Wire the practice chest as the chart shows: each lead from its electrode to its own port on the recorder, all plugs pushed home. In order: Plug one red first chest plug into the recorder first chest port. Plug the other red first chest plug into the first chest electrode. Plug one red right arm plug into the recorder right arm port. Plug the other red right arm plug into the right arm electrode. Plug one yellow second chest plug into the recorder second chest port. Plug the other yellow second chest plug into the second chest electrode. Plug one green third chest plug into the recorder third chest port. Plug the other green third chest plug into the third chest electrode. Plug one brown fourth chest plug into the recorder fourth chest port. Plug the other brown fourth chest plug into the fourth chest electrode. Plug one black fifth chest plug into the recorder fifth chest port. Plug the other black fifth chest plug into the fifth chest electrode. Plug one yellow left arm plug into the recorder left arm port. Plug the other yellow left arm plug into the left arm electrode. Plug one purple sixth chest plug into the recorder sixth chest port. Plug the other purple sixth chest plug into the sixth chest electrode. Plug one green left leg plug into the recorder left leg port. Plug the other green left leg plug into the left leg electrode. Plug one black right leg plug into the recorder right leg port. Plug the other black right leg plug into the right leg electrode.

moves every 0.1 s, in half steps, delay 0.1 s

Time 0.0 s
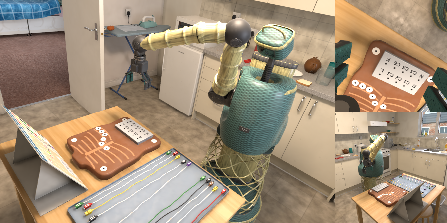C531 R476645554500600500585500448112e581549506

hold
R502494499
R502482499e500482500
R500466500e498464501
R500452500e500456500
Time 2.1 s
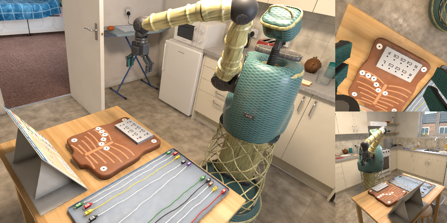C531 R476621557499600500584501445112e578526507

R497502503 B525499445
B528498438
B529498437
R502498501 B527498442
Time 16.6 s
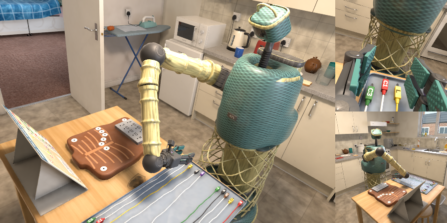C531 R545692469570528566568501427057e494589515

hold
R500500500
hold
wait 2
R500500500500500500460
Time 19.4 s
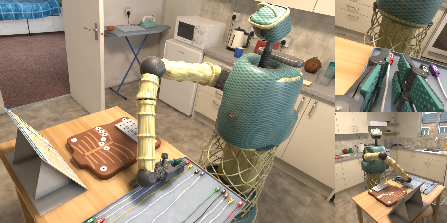C531 R540703462570527567569500428016e494601508

R504496499
R505498496500500500506
R506498500
R509500508
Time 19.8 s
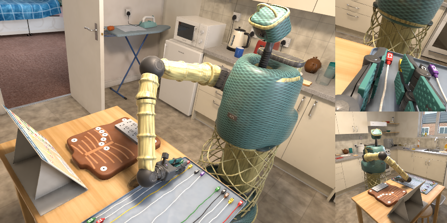C531 R541702462569527567569500428023e495601508

R512498513
R515498516500500500496
R515500516
R513500515
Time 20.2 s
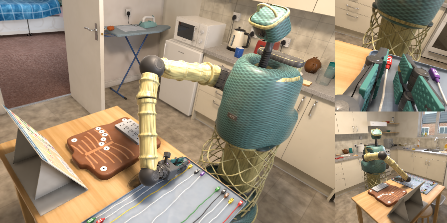C531 R544702465569527567569500428019e494599509

R513500515
R515500516500500500497
R515500516
R513500515
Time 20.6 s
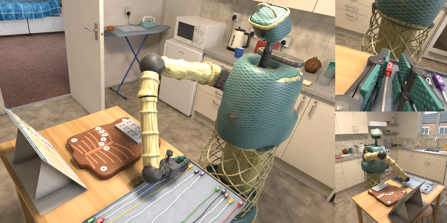C531 R547702469569527567569500428016e494597510

R509504510
R506508505
hold
R501506502500500500492
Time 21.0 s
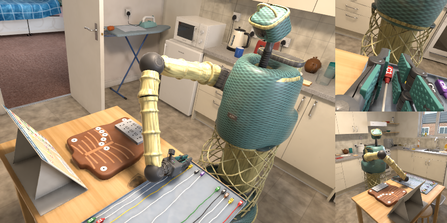C531 R548703470569527567569500428016e494597510

R501506502500500500492
R501506502499500502492
R501506502499500502494
R500506500501500502494
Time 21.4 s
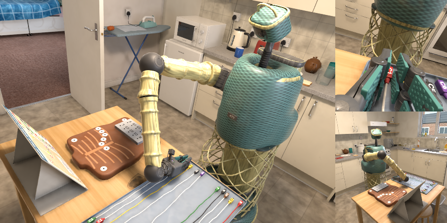C531 R548703470569527567569500428011e494597510

R500506500500500500494
hold
hold
R501494502e496494507
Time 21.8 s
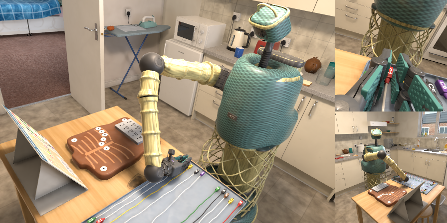C531 R548703470570526567569500428011e494597510

R501480502499500502500e497484511
R500452500495500506500e503456518
R499428498492500509500e510428526
R499406496486498515500e517402539
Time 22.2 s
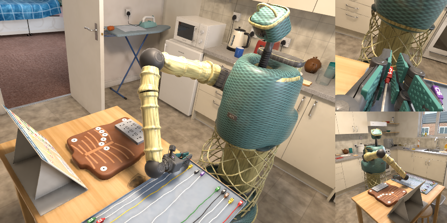C531 R548694470568532566569500428011e494588514

R499396496481498520500e525388549
R499390496479498523500e531380558
R499390498478500523500e537384562
R499392498478498523500e542388567
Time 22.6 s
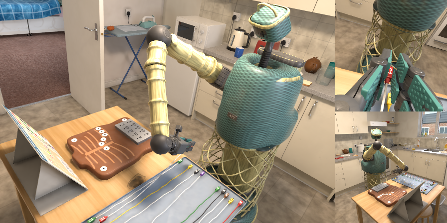C531 R547671470561552560570500429011e501563526

R499390498478498523500e545396570
R499390498478498523500e548402573
R499392498476498524500e553408576
R499398498476498524500e553416576
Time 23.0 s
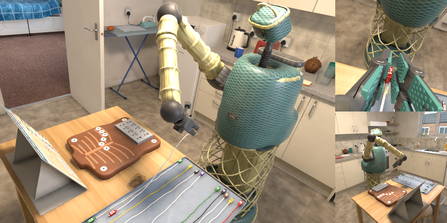C531 R547647469549572549571500430011e511541542

R498400499476498524500e555424574
R497406497476498526500e557432573
R494412493474498526500
R491414490474498526500
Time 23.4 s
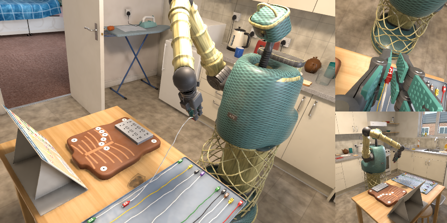C531 R546626469533588534572500431011e523526559

R487418485474498524500
R476422474476500524500e541466547
R465424464479500521500
R456428457480500518500
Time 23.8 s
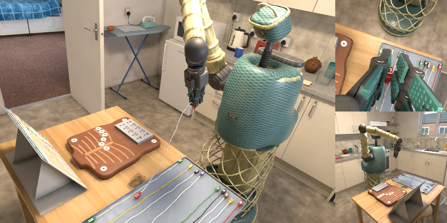C531 R541609464517597518572500431011e533518568

R453432453480500518500
R459438458484500517500
R465450464486500515500e513494500
R474466474490500509500
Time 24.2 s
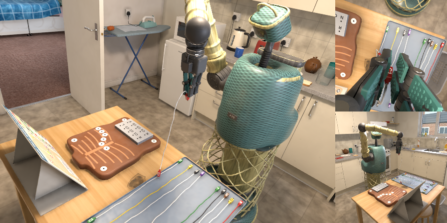C531 R532595455505600505572500431011e537516569

R483480484493500506500
R494490493
hold
hold
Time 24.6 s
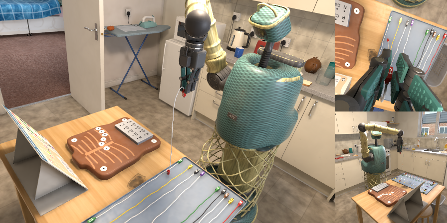C531 R530593453502600502572500431011e538516570

hold
hold
hold
hold
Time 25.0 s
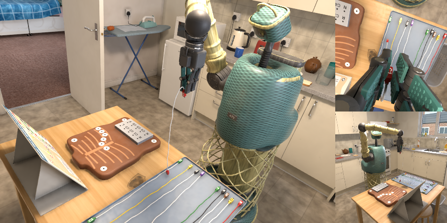C531 R530593453503600502572500431011e538516570

R505498511499500502500
R511496522
R515494529497500503500
R514490527497500503500e488504537
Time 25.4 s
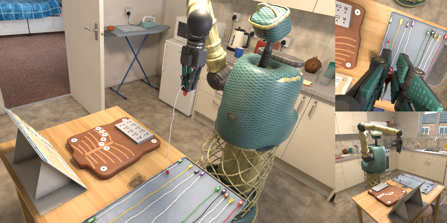C531 R532592457500600501572500431011e540514574

R507468517e472514531
R500444508e478510519
R499424517e466518527
R501414533e449530538
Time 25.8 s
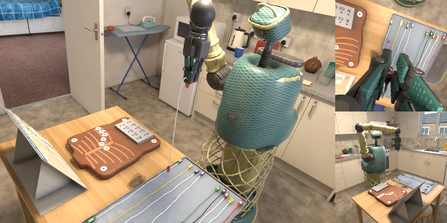C531 R533581460500600500572500431011e534517580

R496416543e464522542
R492424544e493506540
R500440542e505498538
R502462543e499504540
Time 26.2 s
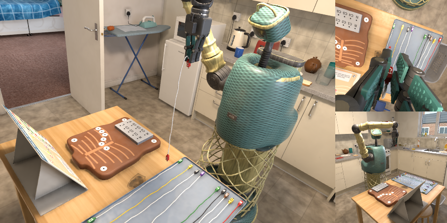C531 R532565470500600500572500431011e530520589

R494502560e466528556
R491538576e448544571
R491554569e437554564
R497554553e447548549
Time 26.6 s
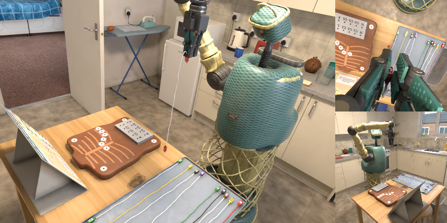C531 R530570484500600500572500431011e520528602

R499554540e466536541
R499554540e474532541
R498552542e461546536
R497552538e456550534
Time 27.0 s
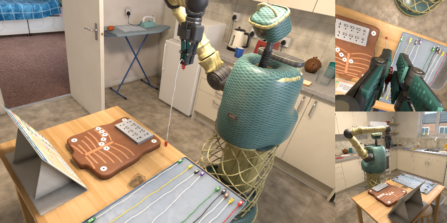C531 R530584494500600500572500431011e512537611

R493546519e470534519
R493538496
R486540473
R476548453
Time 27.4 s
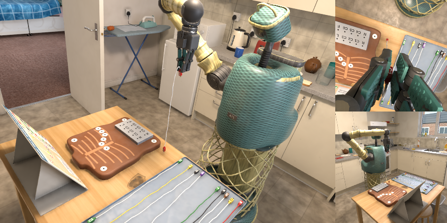C531 R528592493500600501572500431011e508541611

R466548433e478502440
R461542417e478502425
R459538410497500503500e483502420
R455538411e490500422
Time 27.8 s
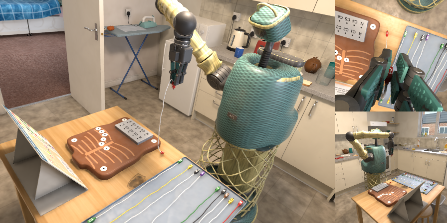C531 R519601477500600501572500431011e503542596

R450538414495500504500e498494428
R447538418493500506500e497498432
R447536418493500506500e491508434
R447536418493500506500e487514433
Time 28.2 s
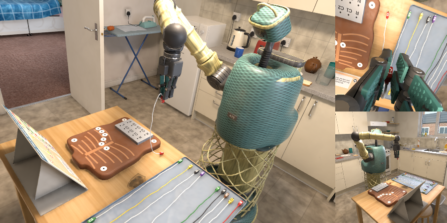C531 R507611457497600497572500431011e502542580

R445538418493500506500e487518433
R448536421493500506500e489520434
R458528435493500506500e493516448
R470520455e496512464
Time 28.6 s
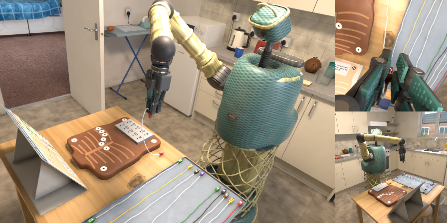C531 R498618443494600495572500431011e500546566

R485508475497500503500
hold
hold
R501498502498500501500
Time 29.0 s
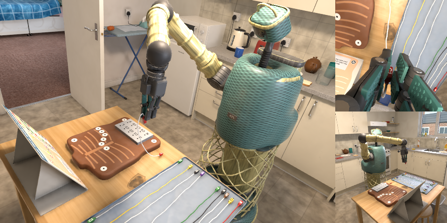C531 R496619440493600493573500431011e499547563

hold
hold
R499506511
R497518524499500502500
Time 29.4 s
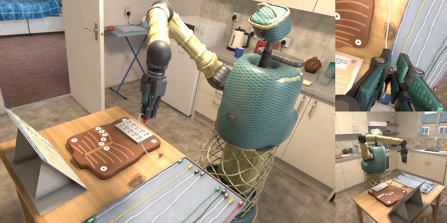C531 R495620441493599492573500431011e499547564

R491534546497500503500
R485546563497500503500e479516564
R482554574497500503500e476522576
R482558580497500503500e479522579
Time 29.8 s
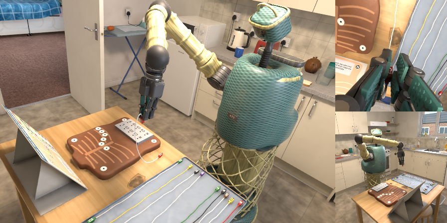C531 R492629453490599490573500431011e495550577

R482560582497500503500e482524582
R482558582497500503500e484526580
R482562582497500505500e486530581
R482560580497500505500e488534581
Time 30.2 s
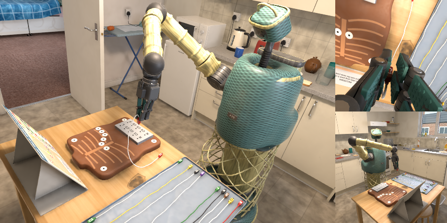C531 R488642471488598487573500431011e492556595

R482558580497500505500e490536580
R482558580497500503500e492538581
R483560578497500503500e494540581
R483562578497500505500e494548579
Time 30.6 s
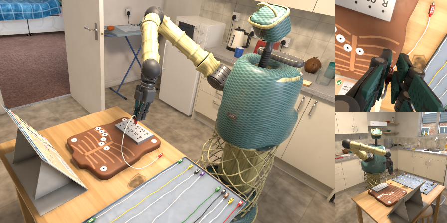C531 R483657490484597483573500431011e490565613

R485560571497500505500
R485558565497502503500
R487554556497500503500
R489548549497500503500
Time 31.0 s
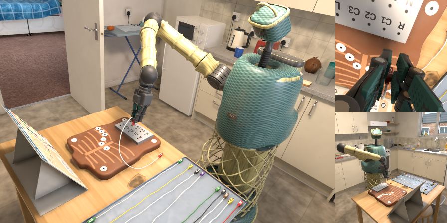C531 R480668503482596481573500431011e489575628

R492536538e501536539
R497524524501500502500e499526525
R499510511
R501502502
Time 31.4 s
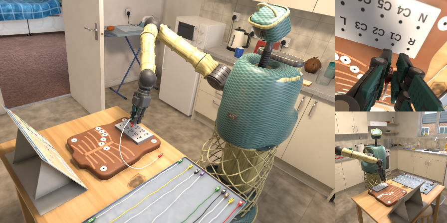C531 R479674509481596480573500431011e489581634

hold
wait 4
R501498498
hold
hold
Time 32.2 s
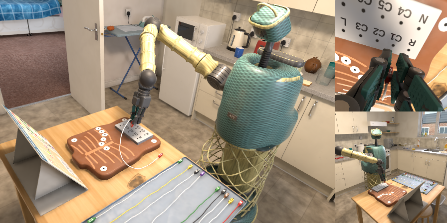C531 R479674508481596480573500431011e489580634

hold
R503512503
R506526507
R509540508
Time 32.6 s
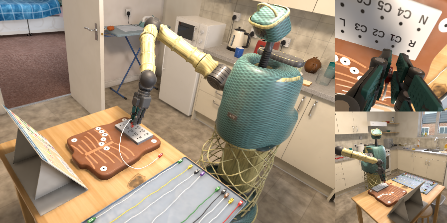C531 R480678509481596480573500431011e489581634

R511546509
R509542508
R504534505e492520500
R502528501e491518498
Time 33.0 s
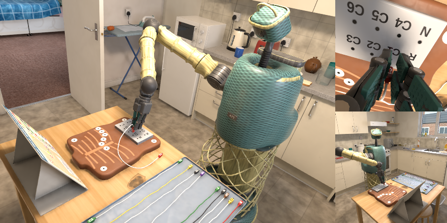C531 R481685511481596480573500431011e487584633

R502526499e493510496
R502526499e493504492
R500526500
R500528500
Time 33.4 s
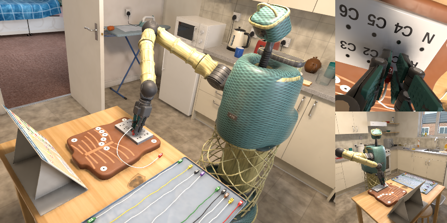C531 R481690511480596480572501431011e486586632

R500526500
R500522500
R500514500
R500506500
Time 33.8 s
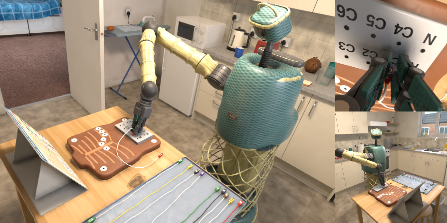C531 R481690511479595479573500431011e486586633

R500500500
hold
R500500500
hold
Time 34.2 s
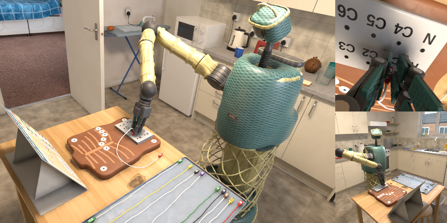C531 R481690511481596480573500431011e486585632

hold
R500500500500500500510
R500500500500500500508
hold
hold
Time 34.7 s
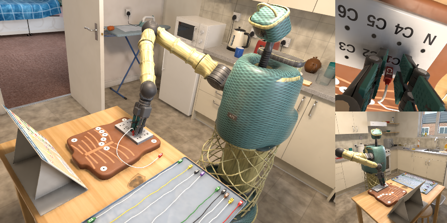C531 R481690511481596480573500431019e486586632

R502492499
R502482501
R504468501503500497500
R508454498507500494500e507482504
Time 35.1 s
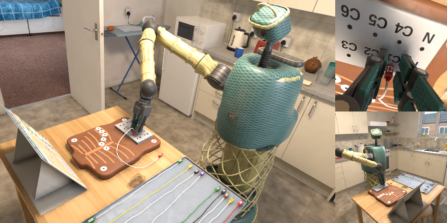C531 R481687511481596480573500431019e487584633

R509444495513498488500e506472486
R510442493520496482500e503460466
R513446486525494478500e499454446
R513452482528494475500
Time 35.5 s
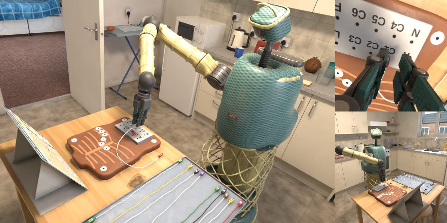C531 R483675510493600493574500433019e488577627

R517464480528494475503
R524480474528494475503
R527496471528494475503
R530508466528494475500e480492395
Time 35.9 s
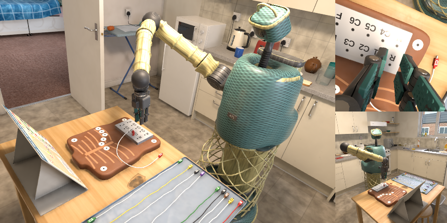C531 R488670505511598514577500436023e486569609

R532514466531494477500e479500392
R532518466531494477500e481506391
R532518466529494477504
R532518466529494477500
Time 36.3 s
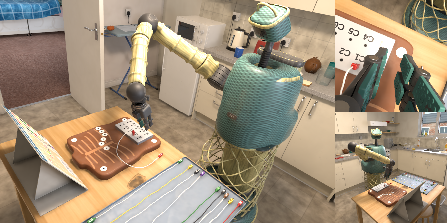C531 R496674496529588538580500440027e482570585

R531516464529494479500
R529518464529494479500e494528393
R531520464529494479503e496536399
R532520466529494479500e498540399
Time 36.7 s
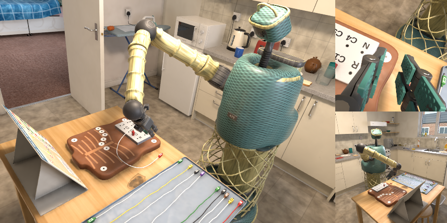C531 R502677490538574556583500444030e481575562

R531520464532494480500e502542399
R531520464532494480500
R532524466532494480504
R531528470530494481500
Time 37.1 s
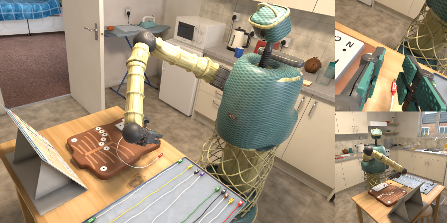C531 R509682481545549574585500448034e483585540

R525536478529496483500e523542406
R518546489527498484500e530530410
R513544496521498488500e526528426
R509536502514498492500e519522451
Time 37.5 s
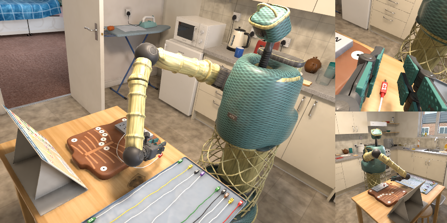C531 R513690479548531582586500449034e488593522

R503520503507500496500e509514474
R501508502e504504491
hold
hold
